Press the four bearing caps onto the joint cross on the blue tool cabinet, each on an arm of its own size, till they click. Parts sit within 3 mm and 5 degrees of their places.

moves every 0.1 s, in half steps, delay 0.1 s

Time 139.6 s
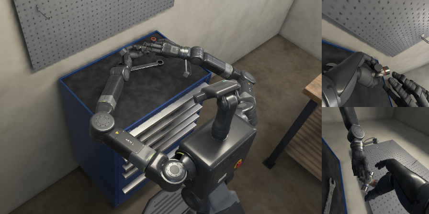C551 R515763554420541543442430458096t515490624i523603625m506604626r490540566l478539559e637793539 L502768558579512560561487422026t513476625i523435626m506434625r490457556l478458551e468761432

R487500507497500498500
R476506514491500495500
R471508516491498495500
R472510514
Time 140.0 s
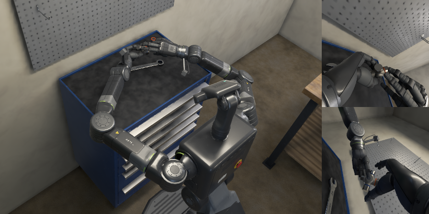C551 R511765556420544541441430461096t515490624i523603625m506604626r490540566l478539559e634793540 L502768558579512560561487422026t513476625i523435626m506434625r490457556l478458551e469761432

R476510510498500499500
R481508505t500504501i500496501m500498500
R487504502t500509501i500490501m500493500
R494500499t500513500i500487500m500489499
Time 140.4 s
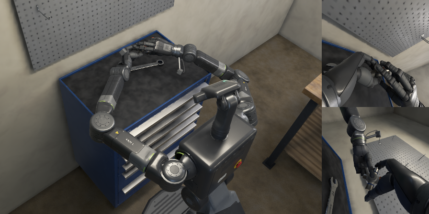C551 R507767559421545540440429462096t515491624i523603625m506604626r490540566l478539559e629793541 L502768558579512560561487422026t513476625i523435626m506434625r490457556l478458551e469761432

R498498499t500510500i500490500m500489500
Rt500502500i500504500m500488500
Rt500493499i500499500m500499500
Rt500501501i500495500m500498500r500500499l501500499
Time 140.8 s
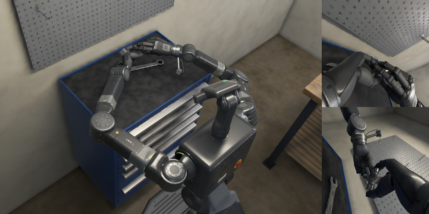C551 R506767559420545540440429462079t515500625i524596626m506593625r490540566l478539559e629793541 L503768558579512560561487422026t513476625i523435626m506434625r490457556l478458551e469761433

Rt500511502i500489500m500494500r500500497l501500497
Rt500519502i499489500m500490499
Ri499490501r500500497
Rt501516500i499488500m500489499r500500497l501501498
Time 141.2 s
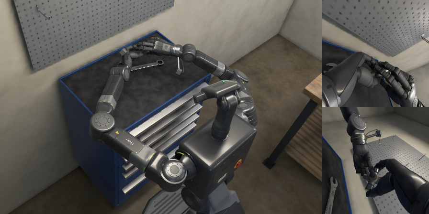C551 R506767559421545540440429462076t515502626i524593625m506593625r490540563l479539557e629793541 L502768558579512560561487422026t512476625i523435626m506434625r490457556l478458551e469761432

Rl501501498 L500496496t504479494i499511497m500510496
Rt501515501r500500497l500501498 Lt502490499i500505499m500504499
Rr500500497l500500498 L498494495t500501500i500499500m500499500
Ri499489501l500500498 Li500499500
Rt500517501m500492500r500501497l500501498 Lt501501500i500498500m500498500
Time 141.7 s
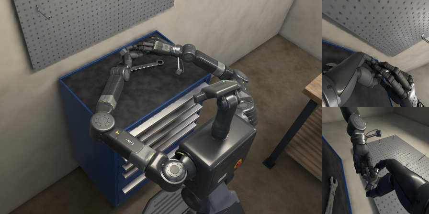C551 R506768559421545540440430462076t516500626i524591625m507591625r490540560l479540554e629793541 L502768559579512560561487422028t511477625i523434626m506433625r490457556l478458551e469761433

Rt498519501i500492501l500501498 Lt501502500i500497500m500498500
Lt501504500i500496500m500496500
Rr499501499l500501499 Lt502507500i500490500m500491500r500502504l500502504
Lt502509500i500488500m500489500r500501504l500501503
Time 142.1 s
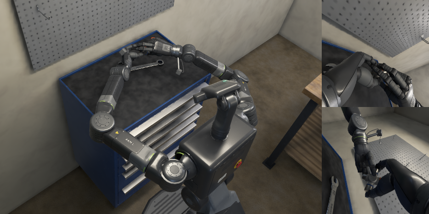C551 R506768559421546540440430462076t517499626i524590626m507590626r490541557l479541552e629793541 L502767558579511560561487422034t512479625i523431626m506431625r490457556l478458551e468761432

Rr499502499 Lt502506500r500502507l501502506
Rt498519501 Li501496500r500500504
Lr500500504l500500503
Lr500500502l500500502
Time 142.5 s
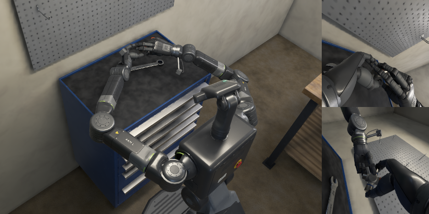C551 R506768559421545540440430462076t516499626i524590626m507590626r490542556l478542551e629793541 L502767558579512560561487422052t514487625i523420626m506420625r490459561l478460556e468761432

Lr500500502l500500502
Lm501500500
L500498496r500501501
Lr500501501
L489496487
L474492476t500501500i500498500m500499500
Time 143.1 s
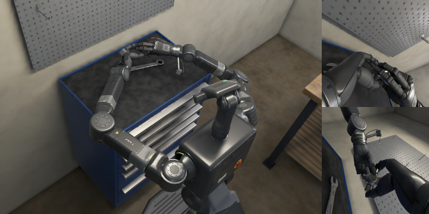C551 R506768559421545540440430462076t516499626i524590626m507590626r490543556l478542551e629793541 L502768558579512560561487422053t515487625i524420626m507420625r490459565l478461559e468761432

L460490466t500506500i500493500m500493500e481508469
L450488458t500512500i500487500m500488500e478512462
R503490506504502498500t498519501 L455490458t500516499i500484499m500483500e479520463
R507484525507504492500i499492500 L461492464t500518499i500483499m500482500e484524471
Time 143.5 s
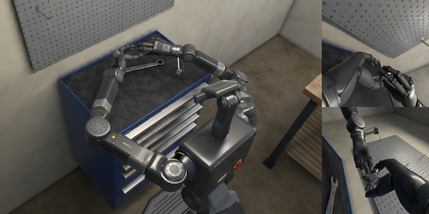C551 R506768559421545540440430462076t516499626i524590626m507590626r490543556l478542551e629793541 L496767553579512560561487422059t515490625i524416626m507416625r490460566l478461559e464763426

R513484551512508484500 L476492477t500514498m500485500e492516486
R518488574516512477500 L492496491e498508496
R521502590518512476500 Li500497499e501504503
R522512595518512476500
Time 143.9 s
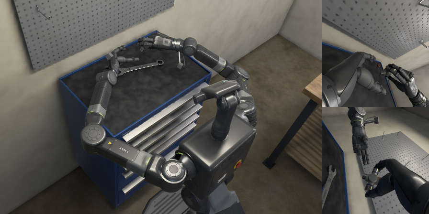C551 R507766568427549547433437460076t516499626i524590626m507590626r490543556l478542551e628787542 L489765548579512560561487422096t515510623i524396625m507395626r490460566l478461559e462765421

R521522592518512476500
R520524591518512476500
R519528589517512478500
R519532589517512478500
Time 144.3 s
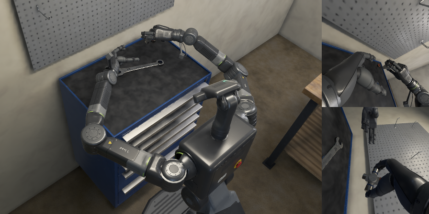C551 R513772592443555561418459460076t516500626i524591626m507591626r490543556l478542551e625783544 L489766548579512560561487422096t515512623i524394624m507393625r490460566l478461559e462765421

R521536590518512476500
R520538587516512475500
R517542579518512476500
R514552572519512474500
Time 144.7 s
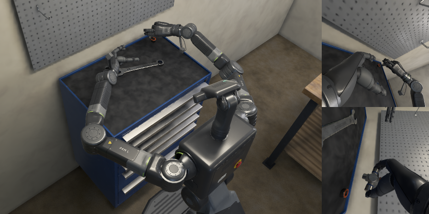C551 R518781613458555572409479463076t516500626i524591626m507591626r490543556l478542551e618781544 L489766548579512560561487422096t515512623i524394624m507393625r490460566l478461559e462765421

R510548556517510478500
R507536536513508485500
R505520516508506491500m499492499
hold
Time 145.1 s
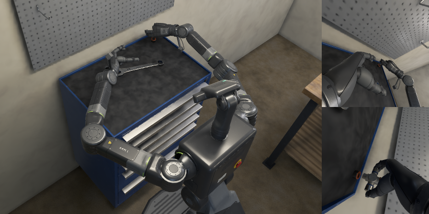C551 R520792627472552581405498469076t516500626i524591625m507591626r490543556l478542551e610780544 L488766548579512560561487422096t515512623i524394624m507393625r490460566l478461559e462765421

hold
hold
hold
hold
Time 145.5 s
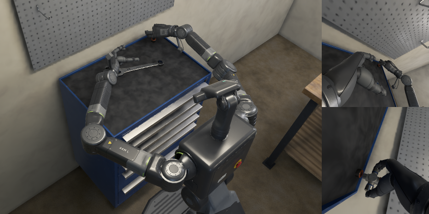C551 R521793628474552582405500470076t516500626i524591625m507591626r490543556l478542551e610780544 L488766548579512560561487422096t515512623i524394624m507393625r490460566l478461559e462765421

hold
R500494496
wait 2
R495498493503500499500t497518501
R492502491504500498500
R492506491
R497506494
